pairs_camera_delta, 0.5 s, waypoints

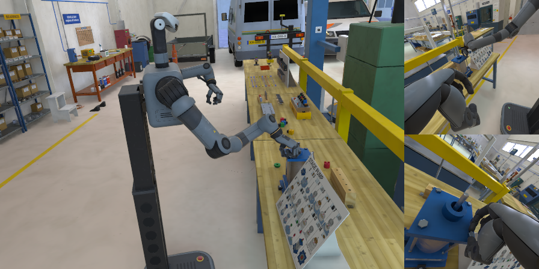R 446 120 1504, 13 93 35, 86 7 -50, 2, tips 17 32 108, 25 58 109, 6 44 75, -13 40 66. L 64 -185 1856, -22 97 5, -75 -20 63, 10, tips 18 -28 108, 26 -65 109, 6 -44 74, -13 -40 67. Base. Camera 933, -7 -92 -38

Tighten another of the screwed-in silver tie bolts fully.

R: position x=-1 y=+1 z=+0 rotation rx=+0.6 ry=+8.2 rz=+3.3 grip=-2 thumb thumb_x=+4 thumb_y=+23 thumb_z=-14 index index_x=-2 index_y=-22 index_z=-16 middle middle_x=+0 middle_y=+0 middle_z=-3 ring ring_x=+0 ring_y=+0 ring_z=-3 | L: position x=+0 y=+0 z=+0 thumb thumb_x=+0 thumb_y=+0 thumb_z=+0 index index_x=+1 index_y=+0 index_z=+0 middle middle_x=+0 middle_y=+0 middle_z=+0 ring ring_x=+0 ring_y=+0 ring_z=+0 | base forward=+0 left=+0 turn_left=+0.0
